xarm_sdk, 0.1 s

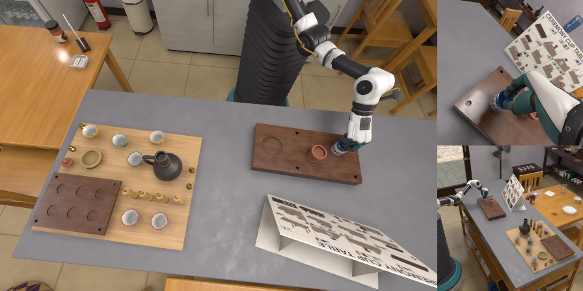R 724 -197 116, 0 0 -100, 94 -33 0, 5, tips 15 36 125, 24 56 125, 7 57 126, -10 43 56, -22 42 51. Base. Camera 808 -784 791, -36 19 -91, 41 91 3
arm.set_servo_cartesian([723.7, -197.2, 116.2, -179.9, 0.2, 70.5])
arm.set_gripper_position(48)
arm.move_thumb(15.2, 35.8, 124.8)
arm.move_index(23.9, 55.9, 125.3)
arm.move_middle(6.6, 56.5, 126.0)
arm.move_ring(-10.0, 42.6, 55.6)
arm.move_little(-21.9, 41.6, 50.8)
base.move(0.0, 0.0, 0.0)

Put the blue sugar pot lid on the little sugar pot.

arm.set_servo_cartesian([723.3, -198.1, 105.6, -180.0, 0.2, 70.5])
arm.set_gripper_position(0)
arm.move_thumb(14.5, 49.7, 120.5)
arm.move_index(22.5, 50.2, 123.3)
arm.move_middle(6.0, 48.4, 122.1)
arm.move_ring(-10.6, 42.1, 56.2)
arm.move_little(-21.5, 41.6, 50.8)
base.move(0.0, 0.1, 0.0)
